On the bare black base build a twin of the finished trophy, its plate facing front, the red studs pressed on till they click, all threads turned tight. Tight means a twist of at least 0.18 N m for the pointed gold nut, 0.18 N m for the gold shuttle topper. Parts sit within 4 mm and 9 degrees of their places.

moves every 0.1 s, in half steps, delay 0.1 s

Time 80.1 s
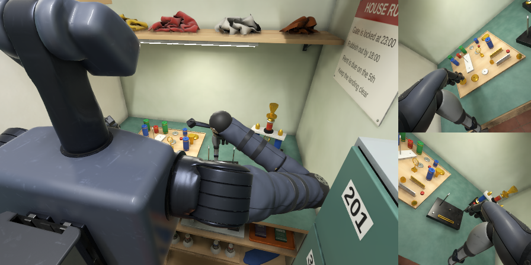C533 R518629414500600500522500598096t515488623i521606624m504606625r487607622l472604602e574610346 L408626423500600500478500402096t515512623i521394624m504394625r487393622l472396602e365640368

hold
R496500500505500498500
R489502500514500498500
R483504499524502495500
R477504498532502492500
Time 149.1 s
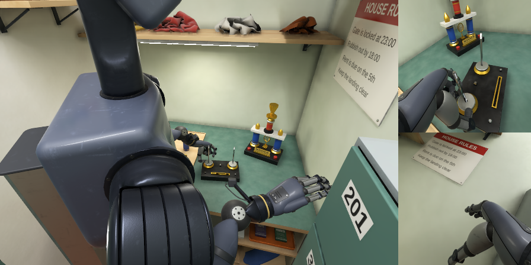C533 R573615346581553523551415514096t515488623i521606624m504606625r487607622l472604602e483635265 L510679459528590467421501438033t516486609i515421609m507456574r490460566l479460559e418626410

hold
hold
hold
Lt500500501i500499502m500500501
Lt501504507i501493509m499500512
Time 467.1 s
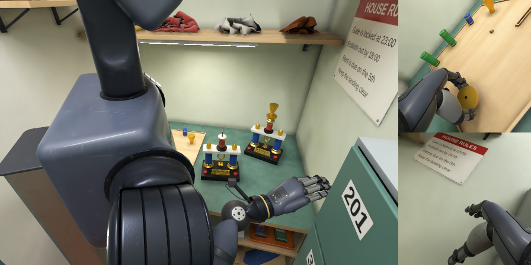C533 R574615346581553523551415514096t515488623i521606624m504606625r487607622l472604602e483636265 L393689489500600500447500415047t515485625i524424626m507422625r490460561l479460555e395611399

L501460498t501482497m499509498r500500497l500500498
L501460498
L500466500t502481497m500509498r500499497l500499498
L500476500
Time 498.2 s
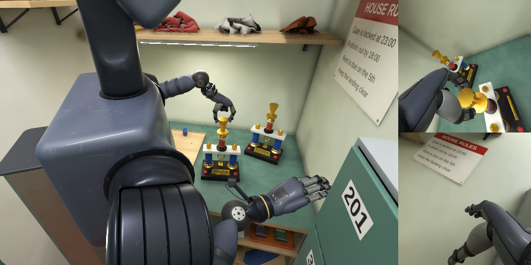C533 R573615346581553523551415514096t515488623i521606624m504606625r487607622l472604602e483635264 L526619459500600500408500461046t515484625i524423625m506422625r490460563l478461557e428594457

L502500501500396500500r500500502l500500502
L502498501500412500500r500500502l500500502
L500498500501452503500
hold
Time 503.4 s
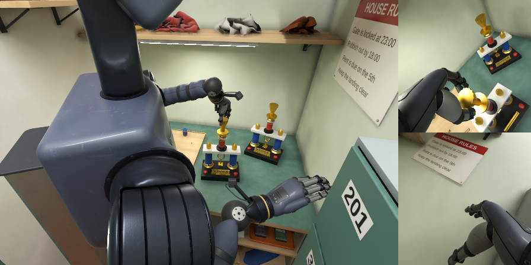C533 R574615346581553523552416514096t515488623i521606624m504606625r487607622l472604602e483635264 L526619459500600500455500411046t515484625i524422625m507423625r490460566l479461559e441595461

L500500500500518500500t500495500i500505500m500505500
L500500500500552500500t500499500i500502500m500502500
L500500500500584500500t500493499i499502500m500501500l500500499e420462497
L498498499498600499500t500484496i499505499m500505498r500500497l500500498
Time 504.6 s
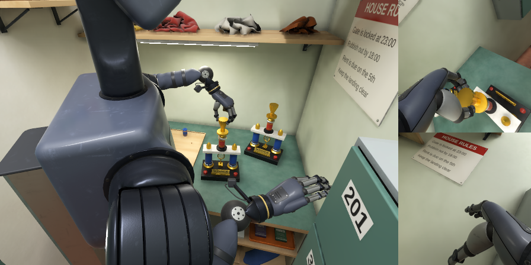C533 R573615346581553523551415514096t515488623i521606624m504606625r487607622l472604602e483635265 L526619459500600500418500558037t517479624i523427625m506427625r491460559l479460553e431575466

L501498503500562500500t498489498i500504499m500504499
L502498501500564500500t498491498i499503499m500504499l500499499e560538503
L504498502498566499500t498493499i499503500m500504499r500498499l500499499
L504498500498558499500t498494499
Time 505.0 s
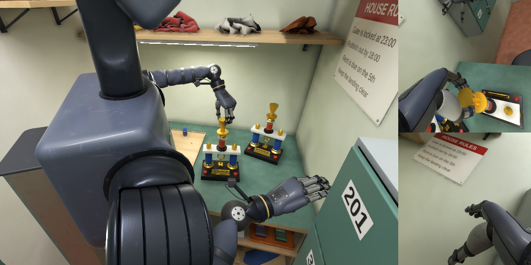C533 R573615346581553523551415514096t515488623i521606624m504606625r487607622l472604602e483635265 L526619459500600500453500588038t516480624i524427625m507426625r490459557l478459552e443580467

L503498499500532500500t498491498i499504499m500505498
hold
L503498499500502500500t497492499i500504499m500504499
Lt497489498i500505499m499505499
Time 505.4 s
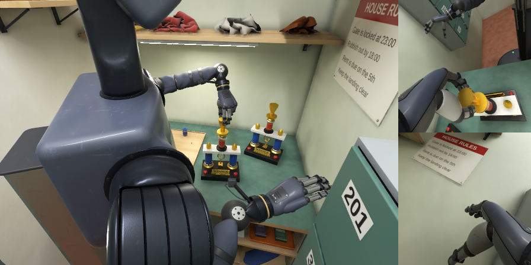C533 R573615346581553523551415514096t515488623i521606624m504606625r487607622l472604602e483635265 L526619459500600500472500596038t517480624i523427625m507426625r490458556l478458551e448583467

Lt498486497i499506499m499507498
L503496499500498500500t499491499i499504500m500504499
L503496499500492500500t500499500i500501500m501501500
L503498499500482500500t500502500i500499500m501499500
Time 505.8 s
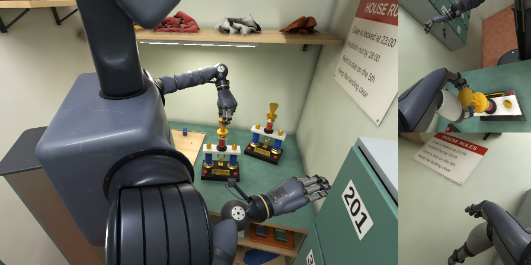C533 R573615346581553523551415514096t515488623i521606624m504606625r487607622l472604602e483635264 L526619459500600500471500596038t516480625i524427625m507426625r490458556l478458551e447582467

L503498499500462500500t500503500i500497500m500497500
L500498500500448500500t500503500i500497500m500497500e445452506
L498500499500442500500
L501500498501440498500t500501500m500499500r500501502l500501501e447484492
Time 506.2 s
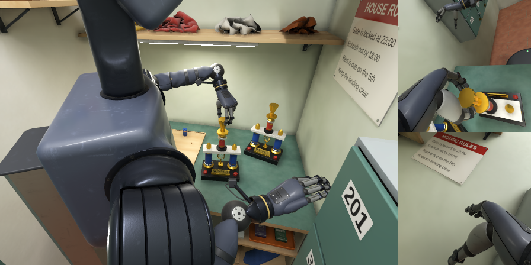C533 R574615346581554523552416514096t515488623i521606624m504606625r487607622l472604602e483635264 L526619459500600500444500583045t516483625i524424625m507423625r490458556l478458551e437573468

L502500496501436498500t499501500r500501504l500500503e457550474
L500500500500432500500t499500500m499500500l500501504e460568467
L499500502500420500500i500499500r500503504
L499500502500406500500r500502504l501503504
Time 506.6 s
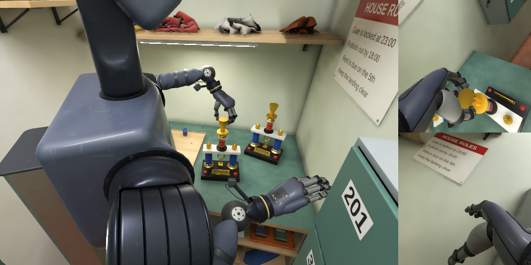C533 R574615346581553523552415514096t515488623i521606624m504606625r487607622l472604602e483635264 L526619459500600500411500546046t516484625i524423625m506422625r490459560l478459554e428584462

L498500499500400500500l501502503e476530476
L501498498500400500500r500500502l501501503
R500500500 L503498499500400500500r500500502
R502500501 L503500499502398501500r500499501e538504513
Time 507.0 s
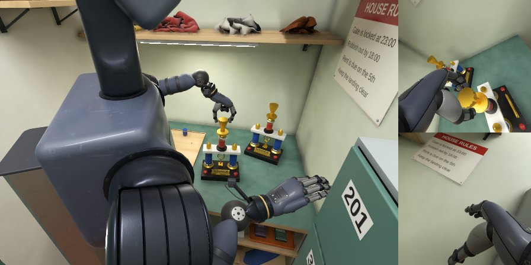C533 R573615346581553523551415514096t515488623i521606624m504606625r487607622l472604602e483635265 L526619459500600500404500474046t516484625i524422625m506422625r490461564l479461558e425589459

L503500499502396501500r500499501l500500501
L502500501500398500500r500499501
L500500500499422502500e573516513
L500500500501462503500
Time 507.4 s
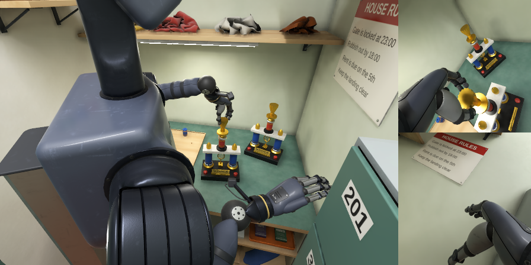C533 R574615346581553523552416514096t515488623i521606624m504606625r487607622l472604602e483635265 L526619459501600499447500415046t516484625i524422625m506422625r490460566l479461559e439591462

hold
hold
hold
hold
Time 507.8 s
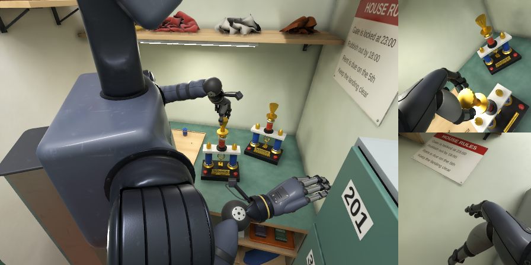C533 R573615346581553523551415514096t515488623i521606624m504606625r487607622l472604602e483635265 L526619459500600500455500411046t516484625i524422625m506422625r490460566l479461559e441591462

L500500500500506500500t499495500i500504500m500504500
L500500500500518500500i500505500m500505500
L501500498500546500500t500497500i499501500m500501500e456476500
L500500500500574500500t500489498i499503499m500503499r500500498l500499499e436490487
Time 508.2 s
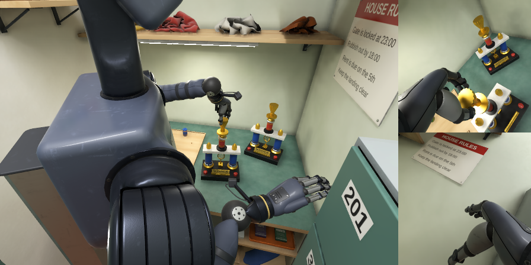C533 R574615346581554523552416514096t515488623i521606624m504606625r487607622l472604602e483635265 L526619459500600500446500416041t516482625i524426625m506426625r490460566l479461559e436589463

L497500501500592500500t501481496i499507499m500507498r500500497l501500497e431498478
L497500503500600500500t500480495m500508497r500500497l501500497
L500500504500602500500i499509498m500510497r500500497l501500497
L502498505501602498500t498484496i499509498r500500497
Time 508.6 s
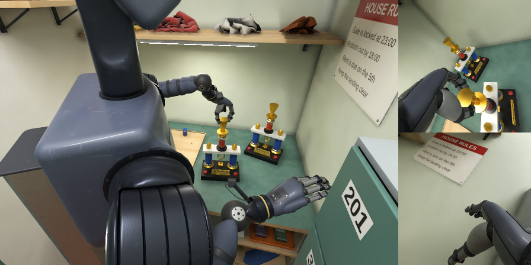C533 R573615346581553523551415514096t515488623i521606624m504606625r487607622l472604602e483635265 L526619458499600500405499469037t517478624i524427625m506426625r490460563l479461557e424586460

L502498505499602497500t498486497i499507499m500509498r500500497l500500498e507474514
L502498505498602499500m500507498r500500497l500500498
L502498505499592497500t498486497i500506499l500500498
L503498503499576497500t498487498i500505499m500506499r500499498l500499498
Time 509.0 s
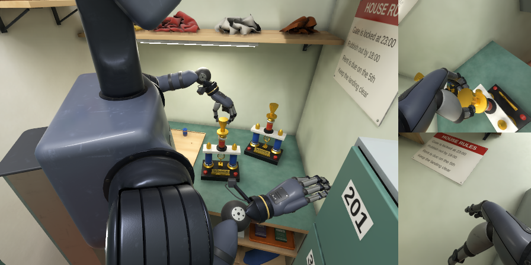C533 R573615346581553523551415514096t515488623i521606624m504606625r487607622l472604602e483635265 L526619458499600500409499542037t517479624i523428625m506427625r491460559l479461554e429579464

L503498503498564499500t497488498e542466523
L503498503500560500500t497489498i499504499m500505499r499499498l500499499
L503498503501560498500t497490498i499503499m500505499l500499499
L503498503500562500500t497492499i499503500r499499499
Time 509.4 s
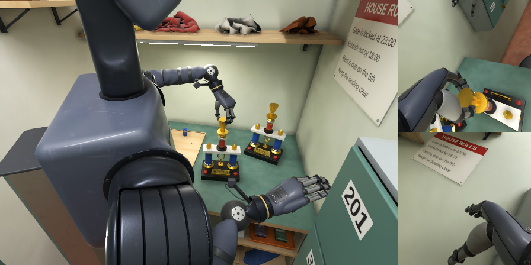C533 R573615346581553523551415514096t515488623i521606624m504606625r487607622l472604602e483636265 L526619459500600500439499580037t517479624i524427625m507426625r490459557l479459552e438575468

L504498502500562500500m499505499r500498499l500499499
L506498501500544500500
Lt497493499m500504499r500499500
L504498500500504500500t496494499i500502499m500503499r500500501l501500501
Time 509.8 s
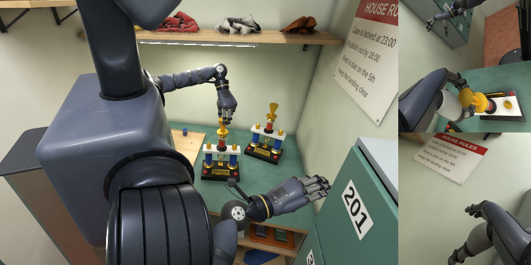C533 R573615346581553523551415514096t515488623i521606624m504606625r487607622l472604602e483636265 L526619459500600500472500596038t518480625i524427626m506426626r490457556l478458551e447582467

Lt496496499m500502499r500501502l501501502
hold
L504498502500496500500t499498500i500501500m500501500r500499500l499500500
L504498502500490500500t501500500i500500501m500500501r500499499l500500499
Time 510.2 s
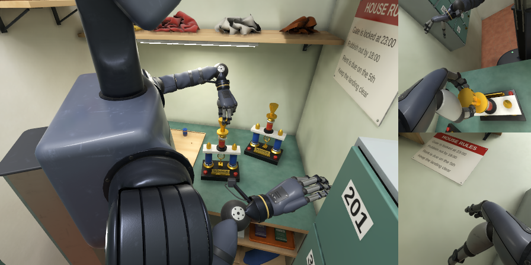C533 R573615346581553523551415514096t515488623i521606624m504606625r487607622l472604602e483636265 L526619459500600500472500596039t517480625i524427625m506426625r490458558l479459553e447582467

L503498499500474500500t501502500i499498500m500498500r500499498l500499499
L500500500501460498500t500503500i499497500m500497500r500500499e456464505
L498500499501454498500t500503500i500497500e448440508
L498500499498452499500m500498500r500501501l500501501e450418508
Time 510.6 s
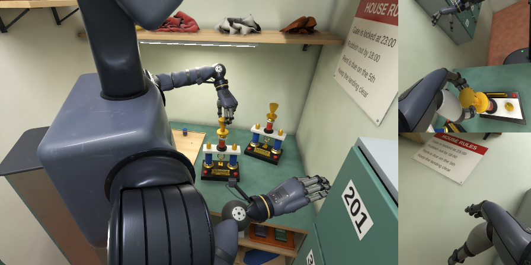C533 R574615346581554523552416514096t515488623i521606624m504606625r487607622l472604602e483635265 L526619459500600500451500587044t518483625i523424625m506423626r490457556l478458551e440574468

L498500499498456499500t499501500i500499500r500502503l501502503e456424505
R500500500 L501500498500462500500t498500500r500503504l500500503e470468498
L503500497500468500500r500501506l500500504
L502500501500468500500l500500503
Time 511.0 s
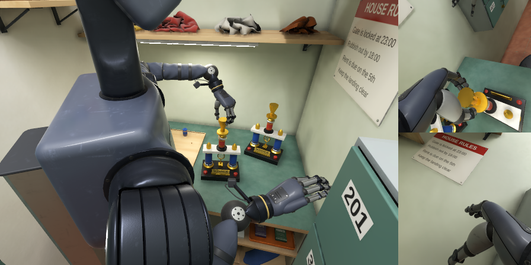C533 R573615346581553523551415514096t515488623i521606624m504606625r487607622l472604602e483635265 L526619459500600500427500568047t516484625i524422626m506422626r490460560l478459554e432567468

L499500502500468500500r500499503
L498500499500470500500r500500502l500500502
L498500499500466500500r500500502
L501500498500444500500
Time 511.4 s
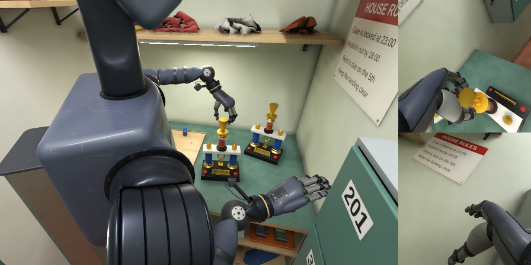C533 R573615346581553523551415514096t515488623i521606624m504606625r487607622l472604602e483635265 L526619459500600500413500549047t516484625i524422626m506422626r490460565l478460558e428575465

L501500498502418501500l501501502e470548474
L500500500502406501500
L500498500500404500500l501501500
L501498498500404500500l500501500e514508502
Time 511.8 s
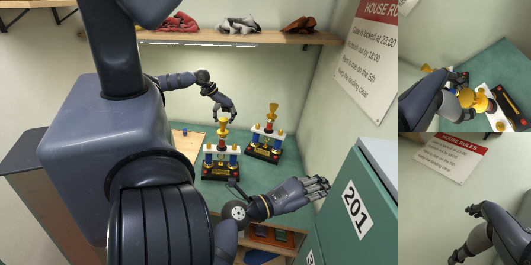C533 R573615346581553523551415514096t515488623i521606624m504606625r487607622l472604602e483635265 L526619459499600500400499491047t516484625i524422626m506422626r490459566l479460560e423582461

L503500497500402500500
L503500499502408501500
L501500503502420501500e558478528
L498500504502428501500
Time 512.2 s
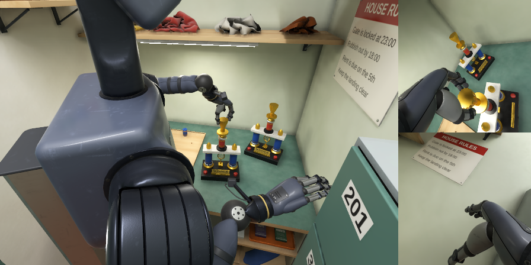C533 R573615346581553523552415514096t515488623i521606624m504606625r487607622l472604602e482635265 L526619459500600500429500429047t516484625i524422626m506422626r490459566l479461560e433579465

L500500500500446500500
L501500498500474500500
L498500499
hold
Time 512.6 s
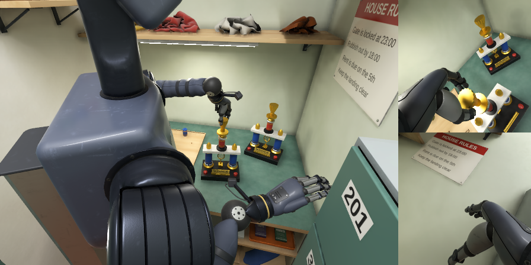C533 R574615346581554523552416514096t515488623i521606624m504606625r487607622l472604602e482635265 L526619459500600500455500411047t516484625i524422626m506422626r490459566l478461560e440585465

hold
L500500500500500500500
Lt499496500i500504500m500504500
L501500498500504500500t499495499i500502499m500503499
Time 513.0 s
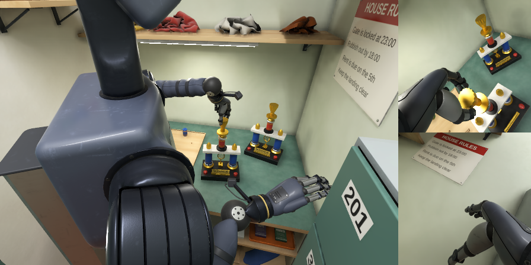C533 R573615346581553523552415514096t515488623i521606624m504606625r487607622l472604602e482635265 L526618459500600500455500411045t515483625i524423626m506423626r490459566l478461560e440584465

L501500498500512500500t500486498i500506499m500507498r500500498l500499498
L499500502500530500500t502477495i499510498m500510497r500500497l501500497e469448510
L499500502500546500500t502472492i499512498m499512496l501499497e452436509
L502498501500554500500t501475493i499510498m499510497r500500497l501499497e453482492
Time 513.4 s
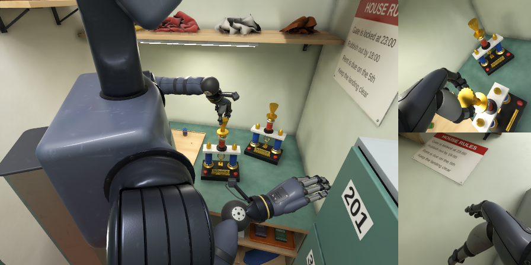C533 R573615346581553523551415514096t515488623i521606624m504606625r487607622l472604602e483635265 L526619459500600500437500422037t517479624i524427625m506427625r490460563l479461557e434576466

L502500501500560500500t500477494i499511498m500511497r500500497e453526477
L501500503498574499500t499483496i499508499m501508498r500500497l500500498
L501500503500590500500t499484496i499507499m500507498r500500497l500500498e456506480
L499500502501592498500t499486497i499505499m500506499l500500498e470462498
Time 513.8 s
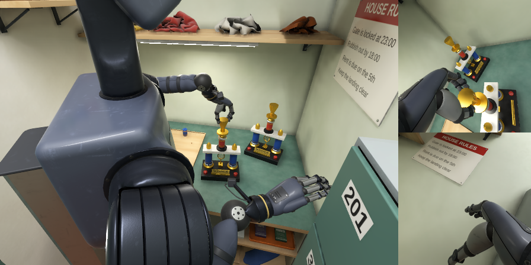C533 R573615346581553523551415514096t515488623i521606624m504606625r487607622l472604602e483635265 L526619459499600500406499466037t516479624i524427625m506427625r490460559l479460554e424580462

L501500503501590498500t499488497m500505499r500499497l500499498e486444511
L501500503498588499500t498489498i500504499m500505499l500499498
L501500503498588499500t498490498
L502500501500592500500t498488498i499505500r499499499l500499499
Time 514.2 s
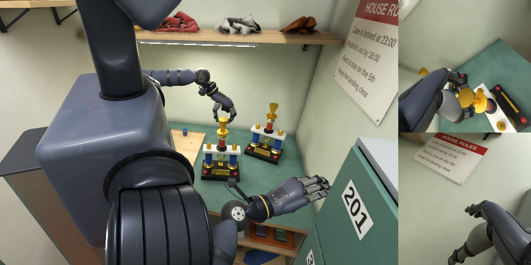C533 R573615346581553523551415514096t515488623i521606624m504606625r487607622l472604602e483636265 L526619459500600500405500531038t516480624i524427625m506427625r491459557l478459551e425570465

L502500501500594500500t498487498m500506499
L501500503499594502500i499506499r499498499
L500500504499596502500i500505499e607368521
L504498502500592500500t499490498i500504499m500505499
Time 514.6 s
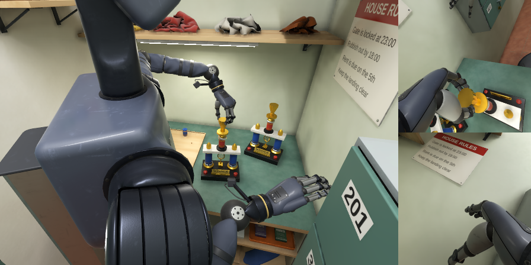C533 R573615346581553523551415514096t515488623i521606624m504606625r487607622l472604602e482635265 L526619459500600501448499586037t516478624i524426625m506425625r490457556l478458551e442547471

L505500498498560499500t498493498m500505498
Lt498493499i499504500m500504499
Lt497491499i499503500
R501500498 Lt497487498i499505499m500505499
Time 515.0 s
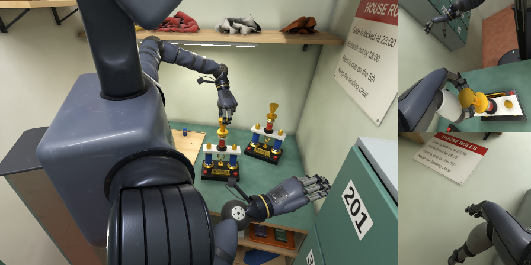C533 R573615346581553523551415514096t515488623i521606624m504606625r487607622l472604602e482635265 L526619459501600500472500596038t516480625i524427626m506426625r490457556l478458551e451542471

Lt498490498i499504499m500504499
L503500499499494502500t500497500i500501500m500501500
L502498501500484500500t501501500i500499500m500499500
R500500500 L501498503502452501500t500502500i500497500m500498500
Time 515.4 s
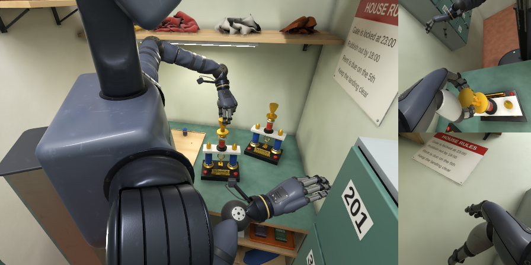C533 R574615346581553523551415514096t515488623i521606624m504606625r487607622l472604602e483635265 L526619459501600500467500594040t516481625i524426625m506426625r490457556l478458551e449543471

L497500501501422503500t500503500i500496500m500496500
L496500498500410500500m500497500
L497500497500410500500r500501501l500501501e414634472
L501500498500408500500t499501500r500501502l500500503
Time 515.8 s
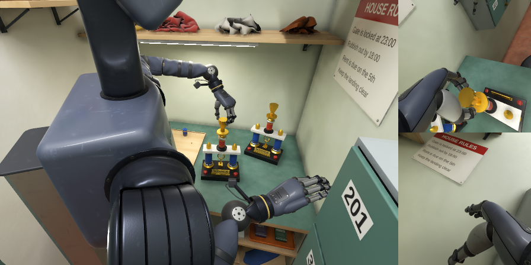C533 R573615346581553523551415514096t515488623i521606624m504606625r487607622l472604602e482635265 L526619459500600500418500558046t516484625i524423625m506423625r490457556l478458551e430565468

L502500501500408500500r500502506l500501503
L503500499500408500500r500501504l501502505e464556473
L501500498502406501500r500501507e488572473
L500500500502402501500l500500503e510574478
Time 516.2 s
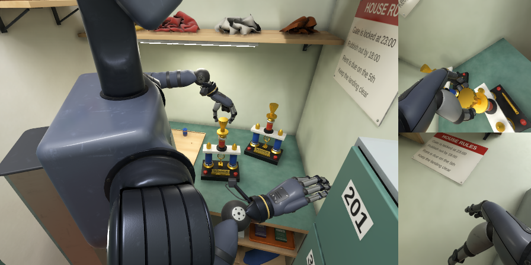C533 R574615346581554523552416514096t515488623i521606624m504606625r487607622l472604602e482635265 L526619459500600500400500492047t515484625i524422625m506422625r490459562l478460556e423580461

L502500501500400500500r500501503l500500502
L502500501500402500500r500500501
L502500501502408501500e560488527
L499500502501416503500l501500501
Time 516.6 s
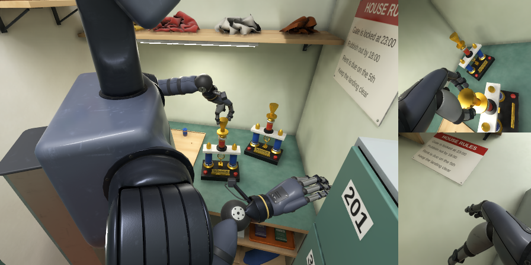C533 R573615346581553523551415514096t515488623i521606624m504606625r487607622l472604602e482635265 L526619459501600499430500428047t515484625i524422625m506422625r490460566l478460558e431584463

L499500502501434503500e566520510
L499500502502466501500
Ll500501501
hold
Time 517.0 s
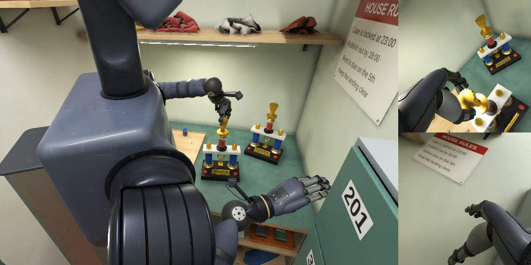C533 R574615346581554523552416514096t515488623i521606624m504606625r487607622l472604602e482635265 L526619459500600500455501411047t515484625i524422625m506422625r490460566l479461559e440587464

L498500499
hold
hold
L501500498
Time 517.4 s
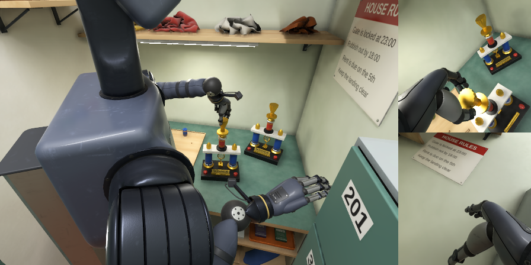C533 R573615346581553523552416514096t515488623i521606624m504606625r487607622l472604602e482635265 L526619459500600500455500411047t515484625i524422625m506422625r490460566l478461560e440587464

hold
hold
hold
L501498498500506500500t500494500i500505500m500505500
L500500500500516500500
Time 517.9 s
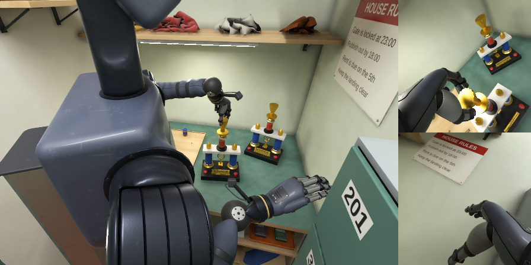C533 R573615346581553523552415514096t515488623i521606624m504606625r487607622l472604602e482635265 L526618459500600500453500412044t515483625i524424625m506424625r490460566l478461560e440586464

L498500499499538502500t500495499i500502500m500502500e460462506
L498500499500560500500t500489498i499504499m500504499r500500498l501499498e442478494
L500500500498576499500t500482496i499507499m500507498r500500497e436502480
L499500502498588499500t500484497r500500497l501500497
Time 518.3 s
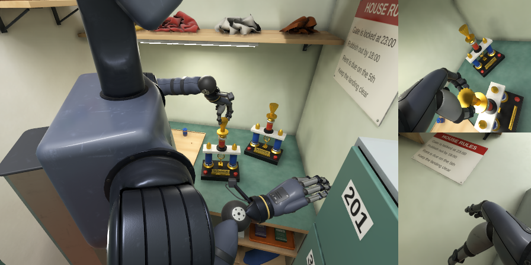C533 R573615346581553523551415514096t515488623i521606624m504606625r487607622l472604602e482636265 L526619458499600500422499437038t516479624i524427625m506426625r490460564l479461558e429582463

L499500502500594500500t500484497i499508499m500509498r500500497l501500497
L501498503501596498500t499486497i499507499m500508498r500500497
L501500503501596498500t499489498i499505499m500506499r500500497l500500498
L501500503500596500500t499491498i500504499m500504499r500500497l500500498
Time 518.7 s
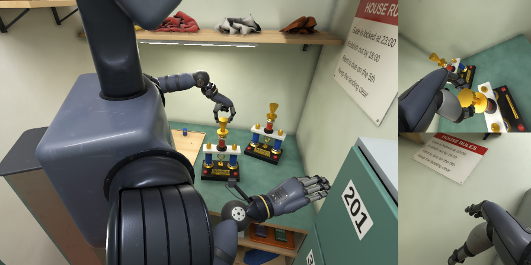C533 R573615346581553523551415514096t515488623i521606624m504606625r487607622l472604602e482635265 L526619458500600500400500504037t516479625i524427625m506427625r490460561l479461555e423581461

L502500501498596499500t498494499i500502499m500503499l500500498
L502498501498580499500r500499498l500499498
L502498501498558499500t498493499
L502498501500546500500t498490498i499504500m500504499r500498499l500499499
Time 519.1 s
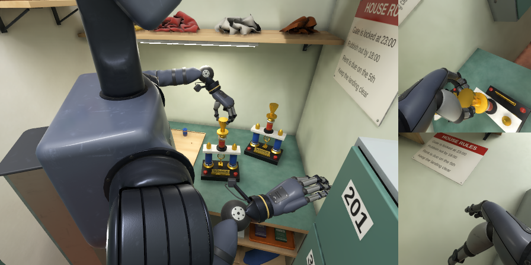C533 R573615346581553523551415514096t515488623i521606624m504606625r487607622l472604602e482635265 L526619459500600500419500558038t516481625i524427625m506427625r490459558l478460553e430572466

L502498501500544500500t498488498m500505499l500499499e536456518
L501498503500542500500t498487498r500499499
L501500503500548500500t498488498r499499499l500499499
L502500501499556502500t498491498m500504499
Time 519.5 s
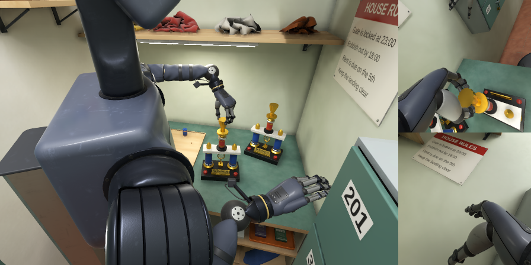C533 R573615346581553523551415514096t515488623i521606624m504606625r487607622l472604602e482635265 L526619459501600500442500582038t516479625i524427626m506426625r490458557l478459551e437570469

L503498499499562502500t498494499i500503499m500503499
L503498499501550503500t497495499i500502499r500500501l501501501
L503498499502524501500l501501502
Lt497493499i500503500m500504499r500501502
